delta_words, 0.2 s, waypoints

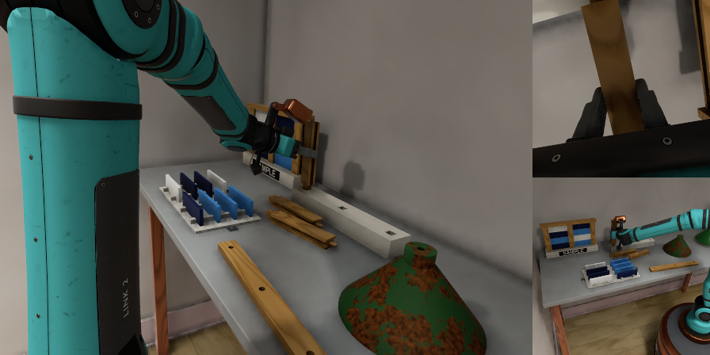R 125 219 949, 83 31 47, -50 -1 87, 34. Base. Camera 371, 1 30 95, 100 -5 0

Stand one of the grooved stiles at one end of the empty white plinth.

R right 1 down 23 away 1 tipnear 1 close 10 B500500500
